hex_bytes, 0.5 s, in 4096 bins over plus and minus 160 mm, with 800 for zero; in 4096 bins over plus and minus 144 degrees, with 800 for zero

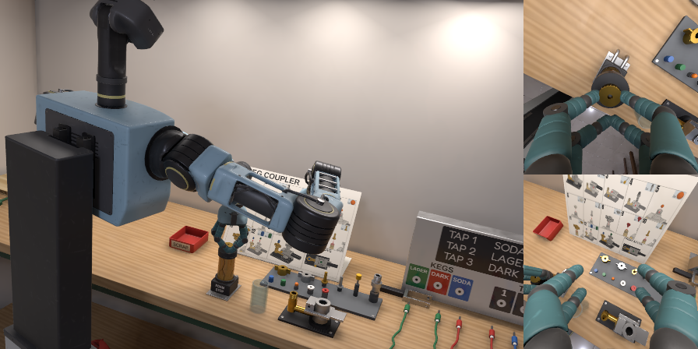R 193 595 1408, -4 76 64, 100 0 7, 72, tips 19 -44 131, 19 44 131, -19 44 131, -19 -44 131. L -17 716 1409, -1 100 0, 99 1 13, 22, tips 18 18 130, 19 -20 130, -19 -5 126, -19 5 126. Base. Camera 1730, 4 33 94, 99 -11 0

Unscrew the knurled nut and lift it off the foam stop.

8008008008008008005B18008008008008008008008008008008008008768CC7FD8018014C2F047F882B81D8007CF8348007CB829800834829800800800
